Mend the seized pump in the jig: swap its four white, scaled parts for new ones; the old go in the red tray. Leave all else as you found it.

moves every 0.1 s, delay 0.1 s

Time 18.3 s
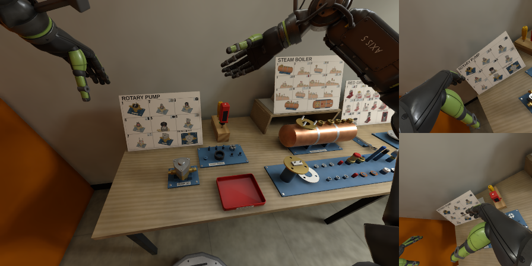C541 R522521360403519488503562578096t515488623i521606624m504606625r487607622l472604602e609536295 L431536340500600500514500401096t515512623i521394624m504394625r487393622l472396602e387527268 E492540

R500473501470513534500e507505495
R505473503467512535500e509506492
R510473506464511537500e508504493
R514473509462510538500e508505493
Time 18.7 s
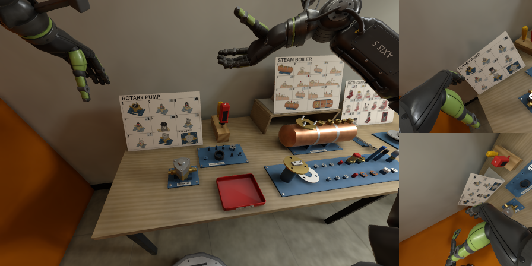C541 R524507363407465512473587541096t515488623i521606624m504606625r487607622l472604602e613538291 L430536340500600500515500401096t515512623i521394624m504394625r487393622l472396602e387527268 E492540

R516476511461508538500e507506494
R516479513460507539500e506506495
R511482515461506541500e503506498
R504485516464505541500
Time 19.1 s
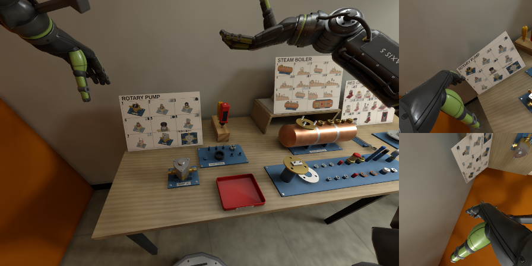C541 R531496371443437553425566497096t515488623i521606624m504606625r487607622l472604602e616540289 L430536340500600500515500401096t515512623i521394624m504394625r487393622l472396602e387527268 E492540

R498490514469504537500
R493495511474503534500
R491500509476503533500
R492504507476503533500
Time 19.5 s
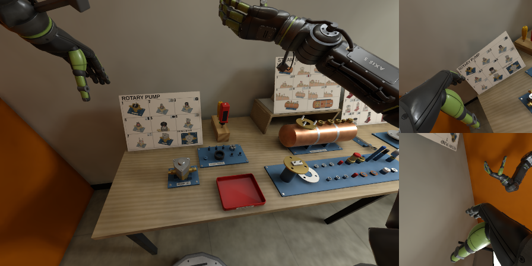C541 R531494378480446582402512484096t515488623i521606624m504606625r487607622l472604602e614542292 L430536340500600500515500401096t515512623i521394624m504394625r487393622l472396602e387527268 E492540

R495508506476503532500e492510511
R497513505477503532500e492508510
R499517503477503533500e493510509
R500521501477503533500e491510510
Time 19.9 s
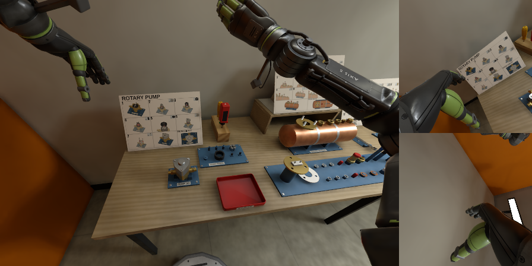C541 R531501381503477597409459493096t515488623i521606624m504606625r487607622l472604602e610546297 L431536340500600500514500401096t515512623i521394624m504394625r487393622l472396602e387527268 E492540

R500525500477504532500e492509509
R502528498478505531500e491508509
R503531497478506530500e492508508
R506536498477508528500e493507507
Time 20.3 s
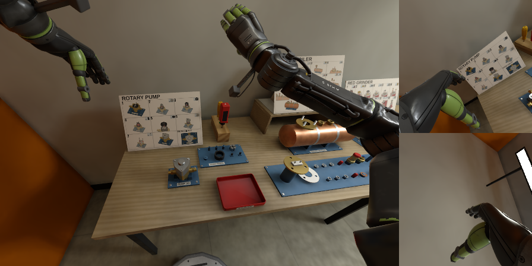C541 R532516381512516598439423520096t515488623i521606624m504606625r487607622l472604602e607550300 L431536340500600500514500401096t515512623i521394624m504394625r487393622l472396602e387527268 E492540

R509541501473510525500e492503507
R512541505471510519500e493495505
R512536507472509512500e494491504
R511529505475507507500e495490503
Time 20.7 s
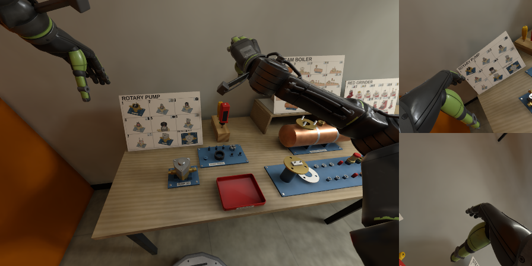C541 R536535383514558580468426560096t515488623i521606624m504606625r487607622l472604602e604549302 L431537340500600500514500401096t515512623i521394624m504394625r487393622l472396602e387527268 E492540

R510525501477505505500e495488502
R508522498478505505500e496487501
R506518495479504505500e496488501
R505516493480503504500e497488500
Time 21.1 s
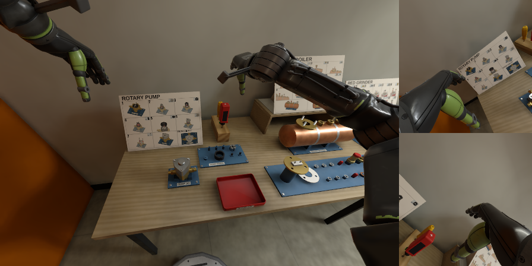C541 R540548382513585551480452585096t515488623i521606624m504606625r487607622l472604602e603544303 L430536340500600500515500401096t515512623i521394624m504394625r487393622l472396602e387527268 E492540

R504513491482502504500e497489500
R503510490483502504500e497491500
R502509489484502504500e497491500
R501506488486501504500e497491500
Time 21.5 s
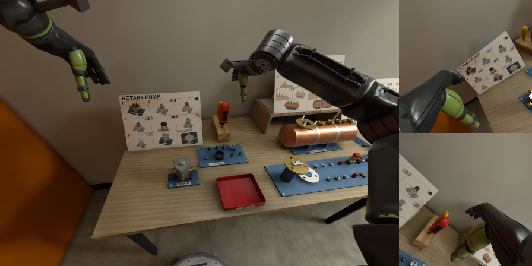C541 R541553378509595530484472595096t515488623i521606624m504606625r487607622l472604602e602540302 L430536340500600500515500401096t515512623i521394624m504394625r487393622l472396602e387527268 E492540

R501504488487501504500e498493500
R500503488488501504500e498494500
R499502489490500503500e498495500
R499500490491500503500e498496500
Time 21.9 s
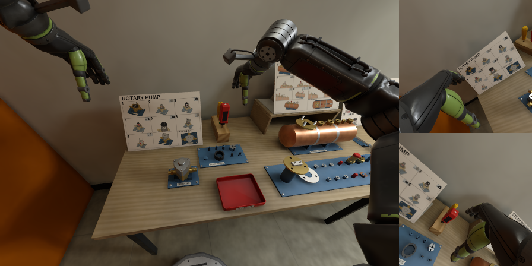C541 R541556372504599512486489598096t515488623i521606624m504606625r487607622l472604602e602537302 L431537340500600500514500401096t515512623i521394624m504394625r487393622l472396602e387527268 E492540

R500500491492500503500e498495500
R500499492494500502500e499495499
R500499494496500501500
R499499495497500501500
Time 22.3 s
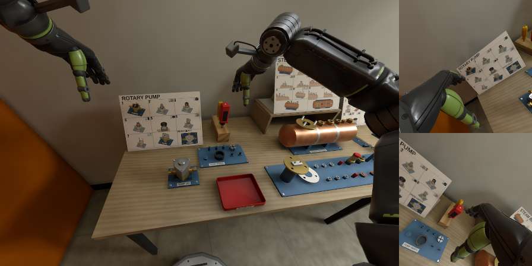C541 R541556369501600502487498599096t515488623i521606624m504606625r487607622l472604602e601535301 L430536340500600500515500401096t515512623i521394624m504394625r487393622l472396602e387527268 E492540

R499499497498500501500
R500499498
hold
hold
hold
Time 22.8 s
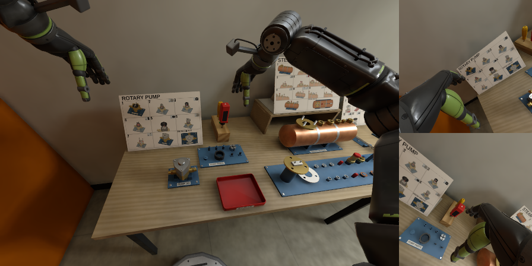C541 R540556368500600500487500599096t515488623i521606624m504606625r487607622l472604602e601535302 L431536340500600500514500401096t515512623i521394624m504394625r487393622l472396602e387527268 E492540

hold
hold
R501498498
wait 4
Lr500504501
Li501500500m501500500r500524499l501512505
Li502500500m502500500r501557481l504543504
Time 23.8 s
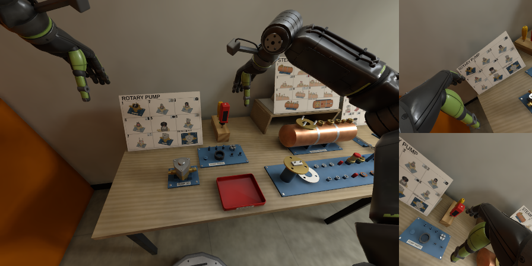C541 R541555368500600500487500599096t515488623i521606624m504606625r487607622l472604602e601535301 L431536340500600500514500401096t515512623i521394624m504394625r488402623l472399604e387527268 E492540

Li502500500r502559455l507562480
Lr503536450l505548456
Lr501510468l502520458
Ll500501477
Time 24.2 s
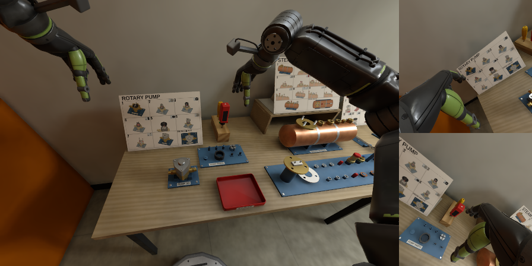C541 R541555368500600500487500599096t515488623i521606624m504606625r487607622l472604602e601535301 L431536340500600500515500401096t515512623i523394624m506394625r490460574l478462574e387527268 E492540

Lr500500498l501500495
R499500501t500508501i500493501m500492500r500492500l500494503 L501502498500501499500r500500498l501500498
R499503507t500512501i500488501m500488500r500488500l500491505 L504509497500502496500l501500498
R498508517t500513501i500486501m500488500r500488500 L508520495500504492500r500500498
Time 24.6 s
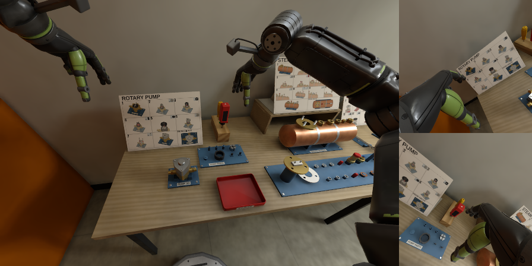C541 R540556369500600500487500599094t515493624i521601625m504602625r488602622l472601604e600535302 L431537340501600500513500401096t515512623i523394624m506394625r490461568l479462561e386529267 E492540

R496516530t500511500i500489500m500488500r500489500l501494503 L513535492499508486500
R494522540t500508501i500497500m500498500r500494500l501494502 L518547490499511481500r500499499
R494524545t500501500m500499500r500499500l500499500e473507518 L520554488499512478500r500499499
R494524546t500508500i500497500m500498500r500498500l500497501e468507519 L521555487499513477500
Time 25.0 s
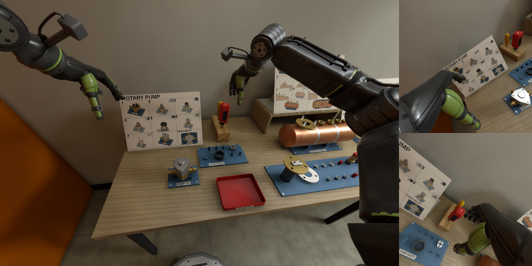C541 R539564384500600499487501599069t515506625i521589626m504591625r488589622l473591609e591539309 L439555337524597497500497400096t515512623i523394624m506394625r490460567l479461560e378544261 E492540

R494523545t501521498i500488500m500492500e464509518 L522554488500513477500
R495522540t500499500i500499500m500499500r500499500 L520548489500511480500
R497516528t500492500i500503500m500499500r500499500 L514534492499507485500e494519487
R499508516m500501500 L509520495500504491500
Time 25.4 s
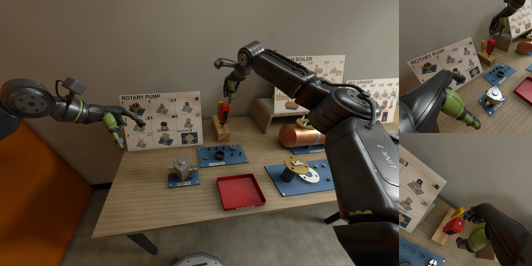C541 R536574402500600499487501599057t515514625i521584626m504587625r488588622l473588610e577542315 L449577332551585490482499402096t515512623i523394624m506394625r490460566l479461560e374557253 E492540

R501502507 L505509497500502496500
L503502498500501499500
hold
R501499499500500500500
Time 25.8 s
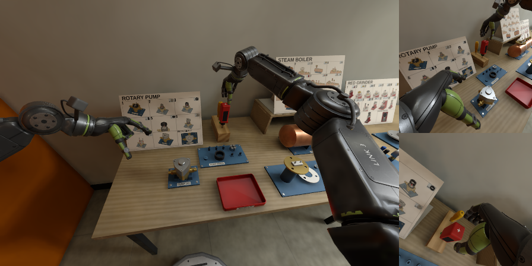C541 R536576406500600500487500599066t515506625i521587626m504587625r488588622l473588610e575543316 L450581331556582488479500402096t515512623i523394624m506394625r490460566l479461560e373558252 E492540

hold
L500499499
hold
hold
L501498498
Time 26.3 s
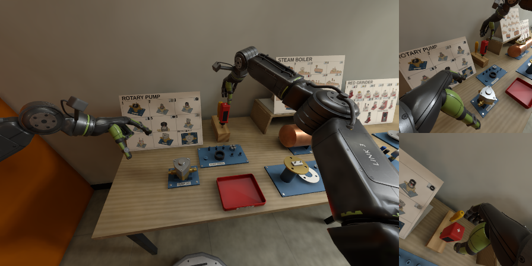C541 R536576406500600500487500599066t515506625i521587626m504587625r488588622l473588610e575543316 L450581331556582488479500402096t515512623i523394624m506394625r490460566l479461560e373558252 E492540

L502498498
hold
hold
R500519500
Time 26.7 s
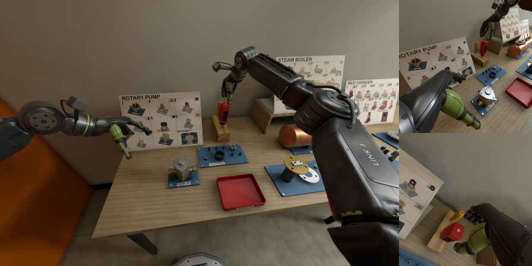C541 R536576406500600500487500599066t515506625i521587626m504587625r488588622l473588610e575543316 L451580331556582488479500402096t515512623i523394624m506394625r490460566l479461560e373558252 E492540

R500538501501499501500
R501544501
R501537500
R500522498
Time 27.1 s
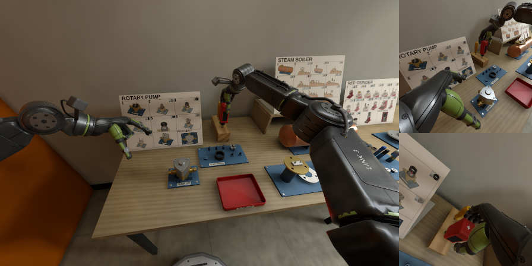C541 R536593406500600501486499599066t515506625i521587626m504587625r488588622l473588610e577552316 L450580331556582488479500402096t515512623i523394624m506394625r490460566l479461560e373558252 E492540

hold
hold
Rt500505500i500496500m500495500r500495500l499498500
R501499499l499498500
